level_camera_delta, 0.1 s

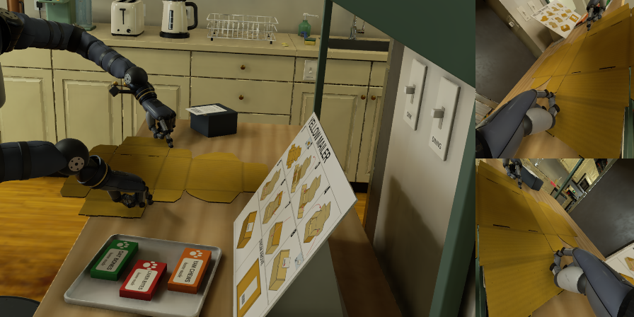R -211 569 1112, 15 98 12, 74 -19 65, 0, tips 33 78 94, 28 109 121, 6 40 64, -10 38 59, -22 37 54. L -207 568 1607, 13 98 -12, -73 18 66, 0, tips 33 -78 94, 28 -110 122, 6 -40 64, -10 -37 59, -22 -38 55. Base. Camera 1425, 2 35 94, 100 -5 0

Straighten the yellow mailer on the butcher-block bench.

R496500500499499501500t500500500i500495502m500500500r500500500l500500500 L496499500501500501501t499500500i501502501m500500500r500500500l500500500 B500500500
